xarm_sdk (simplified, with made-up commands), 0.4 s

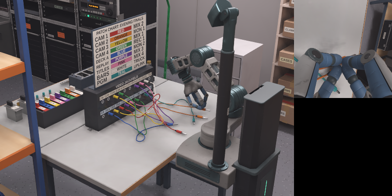R 334 -309 905, -57 -8 -81, -67 62 41, 5, tips 0 -16 155, 10 0 153, 0 9 153, -14 0 155. Base. Camera -863 1605 2016, 58 -69 -43, -77 -64 0
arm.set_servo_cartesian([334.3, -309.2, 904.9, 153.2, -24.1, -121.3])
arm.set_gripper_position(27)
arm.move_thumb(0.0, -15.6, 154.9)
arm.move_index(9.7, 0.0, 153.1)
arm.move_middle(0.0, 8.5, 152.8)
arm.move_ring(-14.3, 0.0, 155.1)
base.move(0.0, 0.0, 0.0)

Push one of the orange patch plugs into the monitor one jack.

arm.set_servo_cartesian([347.6, -271.9, 969.4, 153.2, -24.6, -104.7])
arm.set_gripper_position(0)
arm.move_thumb(0.0, -1.8, 147.4)
arm.move_index(-8.2, 0.0, 141.3)
arm.move_middle(0.0, -9.0, 140.9)
arm.move_ring(8.1, 0.0, 140.7)
base.move(0.2, 0.0, 0.0)
